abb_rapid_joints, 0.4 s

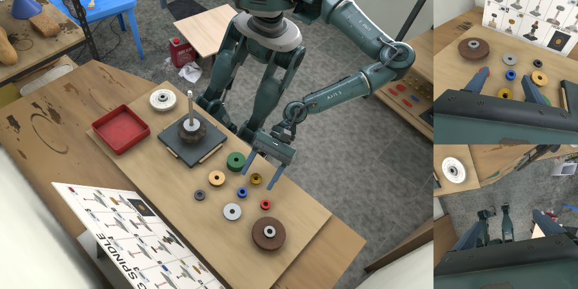R joints 122 51 -95 115 -64 99 -114, 368 -194 260, 0 0 -100, 0 -100 0, 110. L joints 69 77 -90 106 16 -36 -101, 568 419 69, 86 10 -50, 12 -99 0, 72. Torso joints 389. Base. Camera 975 597 857, -44 -35 -83, -66 75 3
T_ROB_R: MoveAbsJ [121.6,50.6,-95.2,115.4,-63.5,98.7,-114.1], vmax, fine, tool0;
T_ROB_R: g_MoveTo 110.0;
T_ROB_L: MoveAbsJ [68.9,76.5,-89.9,105.7,16.1,-36.3,-100.9], vmax, fine, tool0;
T_ROB_L: g_MoveTo 71.9;
Set_torso [389.4];
Set_base [0.0,0.0,0.0];

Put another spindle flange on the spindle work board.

T_ROB_L: MoveAbsJ [69.4,73.3,-88.0,120.1,15.5,-49.2,-100.8], vmax, fine, tool0;
Set_base [0.2,0.2,0.0];
